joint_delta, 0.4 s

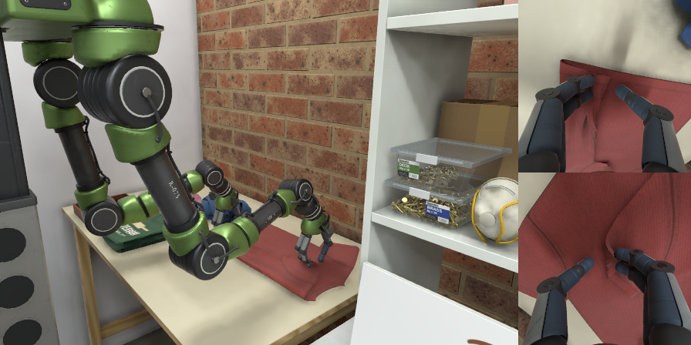R joints -8 16 90 -14 -68 -159, 626 -173 24, 0 0 -100, -98 22 0, 30, tips 0 -24 146, 12 23 146, -12 23 147. L joints -9 3 105 -10 -70 -165, 545 162 24, 0 0 -100, 100 10 0, 30, tips 0 24 145, 12 -23 147, -12 -23 146. Torso joints 603. Base. Camera -162 -878 587, 61 75 -27, 77 -63 0

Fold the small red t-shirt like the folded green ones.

R499495506499498501490t500506499i500496500m500495500 L499495506499499501489t500495500i500505500m500505500 B500500500
